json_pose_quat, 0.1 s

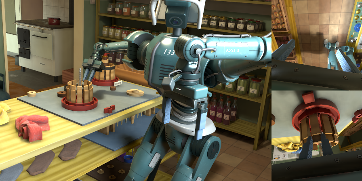R 113 -581 933, 58 35 -74, -51 86 0, 23. L 410 430 1099, 0 0 -100, 0 -100 0, 110. Base. Camera 1024 998 1446, -60 -75 -29, -79 61 6
{"right": {"position": [0.113, -0.581, 0.933], "rotation": [0.349, -0.248, 0.899, 0.096], "gripper": 0.023}, "left": {"position": [0.410, 0.430, 1.099], "rotation": [0.000, 1.000, 0.000, 0.000], "gripper": 0.110}, "base": [0.000, 0.000, 0.000]}

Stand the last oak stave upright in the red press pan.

{"right": {"position": [0.112, -0.581, 0.932], "rotation": [0.346, -0.250, 0.900, 0.093], "gripper": 0.038}, "left": {"position": [0.410, 0.430, 1.100]}}
